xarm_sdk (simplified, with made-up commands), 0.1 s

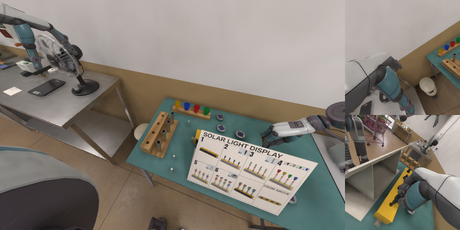R 586 -326 168, -1 5 -100, -12 99 5, 3, tips 21 44 153, 34 75 155, 9 62 152. L 441 628 498, 0 0 -100, -100 -1 0, 119, tips 21 14 152, 30 -130 154, 6 -130 154. Base. Camera 160 28 690, 62 23 -75, 35 -94 0
right.set_servo_cartesian([585.9, -325.9, 168.0, 177.2, -0.1, -173.3])
right.set_gripper_position(25)
right.move_thumb(20.8, 44.4, 153.0)
right.move_index(34.2, 74.6, 154.9)
right.move_middle(8.9, 61.9, 151.6)
left.set_servo_cartesian([441.2, 627.7, 497.6, -179.8, -0.1, -89.7])
left.set_gripper_position(850)
left.move_thumb(21.4, 13.6, 151.9)
left.move_index(29.9, -129.6, 153.6)
left.move_middle(5.8, -130.1, 154.5)
base.move(0.0, 0.0, 0.0)

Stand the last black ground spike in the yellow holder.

right.set_servo_cartesian([585.9, -325.9, 168.3, 177.3, -0.1, -173.3])
right.set_gripper_position(0)
right.move_thumb(25.6, 53.5, 150.9)
right.move_index(31.5, 64.6, 151.9)
right.move_middle(8.9, 61.7, 151.5)
left.set_servo_cartesian([441.2, 627.6, 497.7, -179.9, -0.1, -89.7])
base.move(0.0, 0.1, 0.0)
